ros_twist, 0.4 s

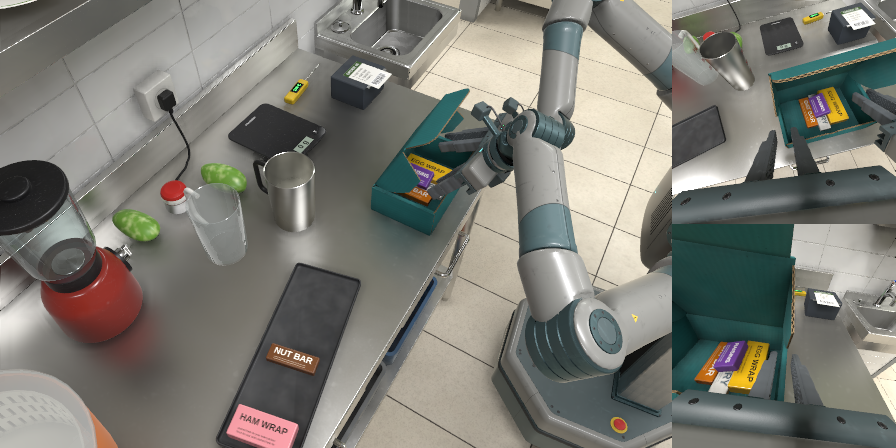R 619 14 72, 84 -10 -54, -12 -99 0, 26. L 579 242 159, 54 -9 -84, -23 -97 -4, 26. Base. Camera 459 981 968, 27 -55 -79, -91 -42 -1

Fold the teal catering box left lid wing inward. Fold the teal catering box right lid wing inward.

right_twist: {linear: {x: -0.013, y: 0.002, z: 0.090}, angular: {x: -0.04, y: 0.03, z: 0.11}}
right_gripper: {position: 0.026}
left_twist: {linear: {x: 0.074, y: -0.007, z: -0.008}, angular: {x: 0.01, y: 0.01, z: 0.00}}
left_gripper: {position: 0.026}
cmd_vel: {linear: {x: 0.000, y: 0.000}, angular: {z: 0.000}}
